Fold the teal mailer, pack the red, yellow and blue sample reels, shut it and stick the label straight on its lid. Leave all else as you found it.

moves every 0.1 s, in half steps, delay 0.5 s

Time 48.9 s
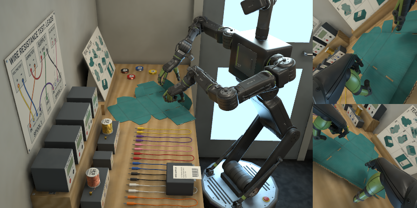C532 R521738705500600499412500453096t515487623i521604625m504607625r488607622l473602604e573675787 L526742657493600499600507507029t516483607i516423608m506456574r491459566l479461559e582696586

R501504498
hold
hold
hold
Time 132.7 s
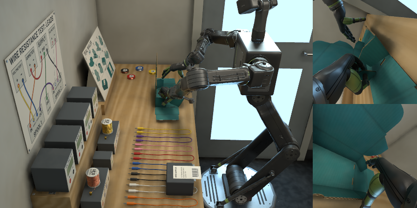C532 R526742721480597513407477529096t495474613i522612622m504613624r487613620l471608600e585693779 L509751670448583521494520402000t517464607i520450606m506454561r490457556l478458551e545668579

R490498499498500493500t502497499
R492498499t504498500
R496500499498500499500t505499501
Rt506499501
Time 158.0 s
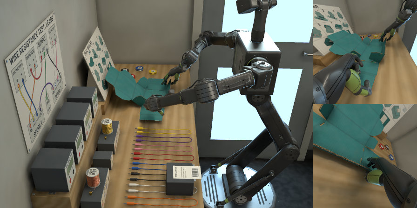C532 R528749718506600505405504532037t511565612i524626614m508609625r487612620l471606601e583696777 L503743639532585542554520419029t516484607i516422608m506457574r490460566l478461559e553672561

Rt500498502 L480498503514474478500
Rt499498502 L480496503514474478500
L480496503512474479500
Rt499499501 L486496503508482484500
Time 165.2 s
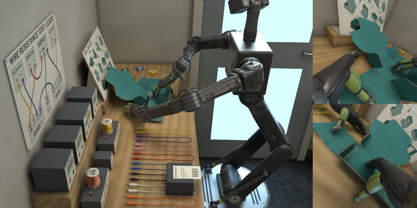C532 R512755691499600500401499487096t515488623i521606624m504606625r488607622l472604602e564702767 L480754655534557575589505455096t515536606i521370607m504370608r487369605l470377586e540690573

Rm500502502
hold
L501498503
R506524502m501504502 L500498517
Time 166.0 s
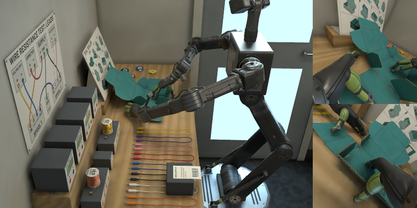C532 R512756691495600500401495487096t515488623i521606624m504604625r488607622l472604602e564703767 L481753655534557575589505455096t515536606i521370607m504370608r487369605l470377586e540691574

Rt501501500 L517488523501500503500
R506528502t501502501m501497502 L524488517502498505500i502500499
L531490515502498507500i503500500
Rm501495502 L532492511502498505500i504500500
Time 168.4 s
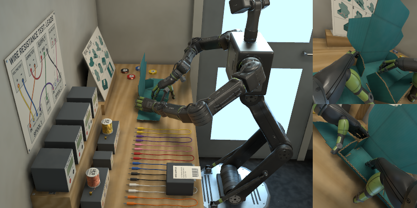C532 R511756691494600500401494488096t516487622i521606624m504610624r488607622l472604602e564704767 L493752670513556581595515474096t515536606i524371608m504370608r487369605l470377586e548702565

Rm502480503 Lt503500501i499504503
L504504512500498500500
Rt501507502 Lt505499502i499503502
Rm502480504
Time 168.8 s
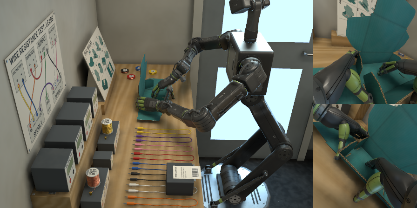C532 R511756691494600500401494487096t515488623i521606624m504609625r488607622l472604602e564704767 L494752671504557582598516485096t513537605i522370607m504370608r487369605l470377586e553710565

R512530502500498487500m503479503 Lt506499502
R511528504500494481500 L505502504500500500500i500502501
R511526506502490477500m503479503 L506500494500502500500t506499501
R511526510502482477500t501503500m503479503 L504500495500502500500
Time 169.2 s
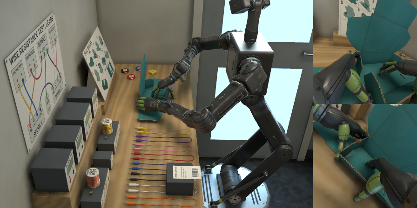C532 R511756691494600500401494488096t515489623i521606624m503609625r488607622l472604602e564704767 L494752672502557582598516487096t512537605i521371608m504370608r487369605l470377586e553712565

R514526515503474480500 L503498497500504500500
R515528518502470482500t499497499 Lt498500500i500501501
R515528518502468482500m502481504 Lt497501499i501501501
R515530518504466484500t498497499 L503500499
R514530520504466484500t498498499
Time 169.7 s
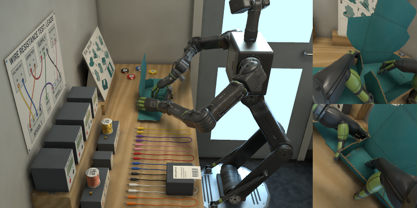C532 R510756691497600500401497484096t516494625i521606624m504607625r488607622l472604602e564702767 L494752671504557582598516485096t516536607i521371608m504370608r487369605l470377586e553711564

R513530517504468484500 Lt499500500
R511530517504472484500m503481503 L502498501
R515530512504482484500 L500500506500498500500
Rt499501500m504482503 L500500513500496500500
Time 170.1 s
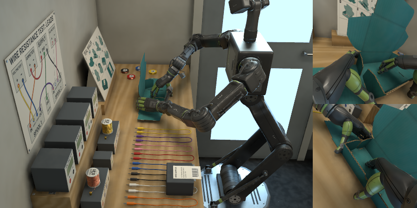C532 R509755694500600501406500465096t517492624i521606624m504606625r488607622l472604602e567699771 L494752670505557582597515483096t517536607i520370607m504370608r487369605l470377586e553710564

Rt500501500 L501502515499494502500i501502502
Rt500502500 L505502517499494502500
Rt500503500m504483502 L506502513500496500500i502503503
Li502504503
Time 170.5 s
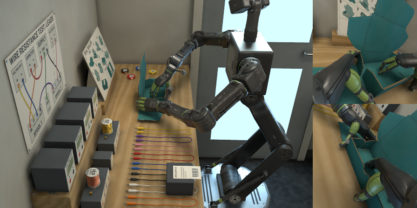C532 R509755697499600502416500447096t515490623i521606624m503605626r488607622l472604602e569695775 L494752670505557582597515483096t515536606i521370607m504370608r487369605l470377585e553710564

Rm505484502 Li502504503
Li502505503
Rt500499500 Lt502500500
R518530502m505485503
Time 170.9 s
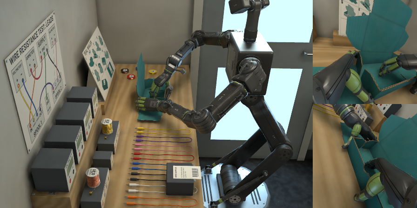C532 R508755698499600501418499443096t515492623i521606624m503605626r488607622l472604602e570695775 L494753672501557582598516488096t514536606i520369606m504370608r487369605l470377585e554713565

L504500512i502504503
hold
Rt501500500m505486503
Li503504503
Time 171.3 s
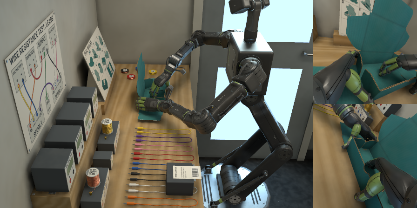C532 R508755698499600501418500443096t515494623i521606624m503605625r488607622l472604602e570695775 L494753672501557582598515488096t514536606i521369606m504370608r487369605l469376585e554713565

hold
Rt500497500 Lt503499501
Rt499496500m504487502
Rt499496500
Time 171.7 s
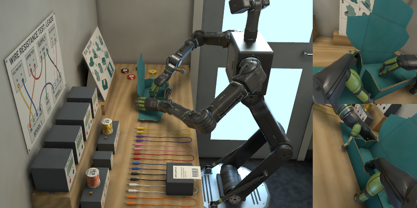C532 R508755698499600501418500443096t516492623i521606624m504605626r488607622l472604602e570695775 L494753672501557582598515489096t514537606i521370607m504370608r487369605l469376585e554713566

Li502504504
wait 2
Rm505488503 L508498503499504502500
Rt500501500 L506496496500510500500
L505492491498516493500t502499501
L506488489497520484500t499500500
Rt499500500 L503482491495518477500i502504502
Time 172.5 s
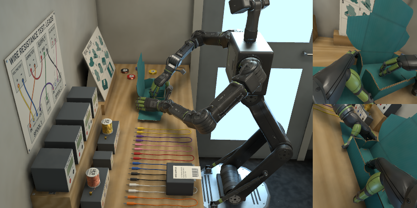C532 R508755698499600501418500443096t515487623i521606624m504605625r488607622l472604602e570695775 L493753672501557582598515489096t515537606i521370607m504370608r487369605l469376585e554713566

Rm504488503 L503478492493512472500
L501476496492506469500
L500476500492498469500
Rm503488503 L501478504492490476500i501502501
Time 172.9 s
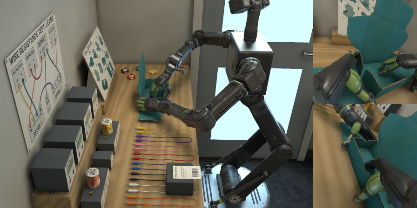C532 R508755698499600501418499443096t515488623i521606624m505606625r488607622l472604602e570695775 L494752671507557582598513483096t517536607i521370608m504370608r487369605l469376585e552708564

L502484511494482481500i501501501
L503490516496474488500i500501501
Rt500501499 L504494518498472495500i500501501
Rt500501500 L505498517500476500500i500501501
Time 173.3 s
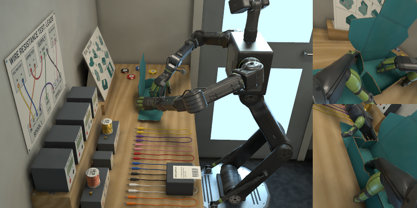C532 R508755698499600501418499443096t515488623i521606624m505606625r488607622l472604602e570695775 L496748669526556579596492474096t516536606i522372608m504370608r487369605l469376585e541685568

Rt500501500 L503502514501480504500
Rt500502500 L502506507501488509500i500501501
L502506501500496513500e507530498
Rt500502500e483498488 L503504499i499502501m500502501
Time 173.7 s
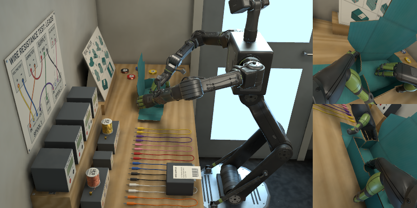C532 R508755698499600501418499443096t515488623i521606624m505607625r488607622l472604602e570695775 L496745671526555579596477485096t516536606i522371608m504369608r487369605l469376585e539677571

Rt500502501m503488504 Lt499500500m500501500
Rt500501500 L500502500t498500500
Rt500501500 Lt497500500
Rm503488503
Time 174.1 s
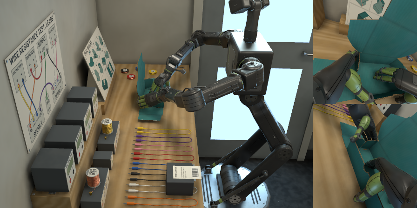C532 R508755698499600501418499443096t515490623i521606624m504606625r488607622l472604602e570695775 L495746674510556583598479502096t516536606i522370607m504369608r487369605l469376585e541689569

hold
hold
Lt497499500
hold
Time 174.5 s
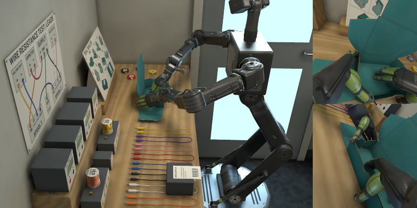C532 R509755698499600501418499443096t516492623i521606624m504606626r488607622l472604602e570694775 L495746674508556582598481503096t517537606i521370607m504370608r487369605l469376585e541689569

Lt496499501
Rm503488502
hold
Rt499500500 Lt496499501
hold
Lm500501501
Lt496499500
hold
Rm504488503
hold
hold
Lm501501500
hold
hold
L501508498
L501512498
L501512498m500500501
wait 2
Rt501500500 L501512498t494498501
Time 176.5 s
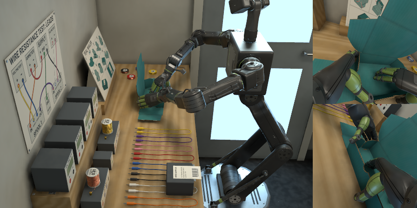C532 R509755698499600501418499443096t515492623i521606624m504606625r488607622l472604602e569694775 L495746674509556582598481503096t515537606i521370607m504370608r487369605l469376585e541689569

hold
Lt493498501
Li499502502
Lm499501500
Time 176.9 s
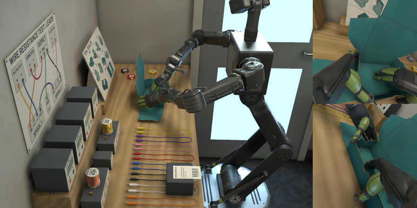C532 R509755698499600501418499443096t515492623i521606624m504607625r488607622l472604602e569694775 L495746674509556583598481503096t517537606i522370607m505369608r487369605l469376585e541689569

Rt499500500 Lt492498501
hold
R516526497 Lt492497501i499503502
R518520496507496486500 L504510495t491497501
R522518491 L508508488499498504500
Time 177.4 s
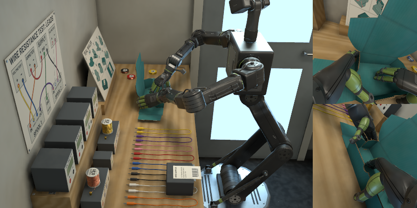C532 R509755698499600501418499443096t516492623i521606624m504607625r488607622l472604602e569694775 L495746674509556583598481502096t517537606i522370606m505369608r487369605l469376585e541689569

R524520485505494485500t500497500 L515508482499496504500t491497502i499503502
R529520478505492487500t500496500m504487503 L521508478501496504500
R532520475507490487500 L523508472501496504500i499504502
R530520475507490487500 L522510469501494504500m500502500
R528520476504492489500 L522510469501494504500t490497501
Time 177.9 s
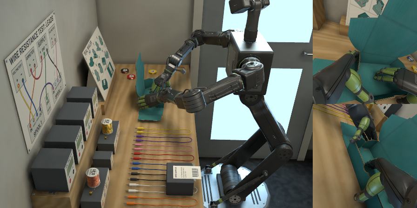C532 R509755698500600502418501443096t516492623i521606624m504607625r488607622l472604602e569694775 L495746674509556583598480503096t516537605i521370607m504369608r487369605l469376585e541689569

R526522480504494489500t499501500 L518510473499496504500m501500500
R523522483505494487500 L514510478499496504500i499502502
R521522488507494487500t499502500m504490502 L511508483
Rt500503500
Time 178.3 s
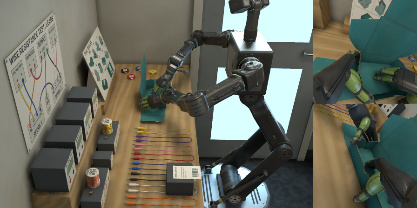C532 R512755694500600502420502440096t516487623i521606624m504606626r488607622l472604602e568694774 L499746671506556583598481506096t516537606i521371607m503370608r487369605l469376585e544691565

Rm504491502 Lt489497501
R514522497
Rt500502500m505492502
Rt499502501m505493502 Li499503501
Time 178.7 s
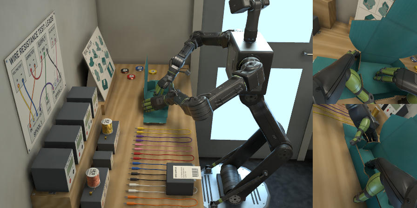C532 R515755691500600502422501437096t515487623i521606624m504604626r488607622l472604602e567695773 L502746667503556583598481510096t516537606i521370607m504370608r487369605l469376585e547693561

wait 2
Rm505493502
Rm505494502
hold
Li498503502
hold
Rt500501500m505495502 Lt489497501
Rt500502500
L501510490
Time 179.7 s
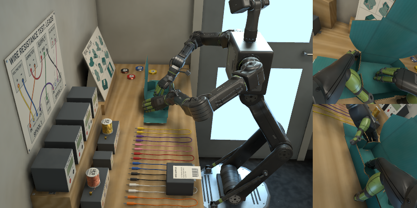C532 R515755691500600502422502437096t515492623i521606624m504605625r488607622l472604602e567695773 L502746667503556583598481510096t515536606i521370607m504370608r487369605l469376585e548694560

Rt500502501
Rt500499500m505496502
Rt500501500
Rt500501500
Rt500502500m505496502 Lt488496501
Rt500502501 Li499503503
Rt499499499m505497502
Rt499501500
Rt499499500 Li499504502
Rt499499500m506497502 Lt489496502
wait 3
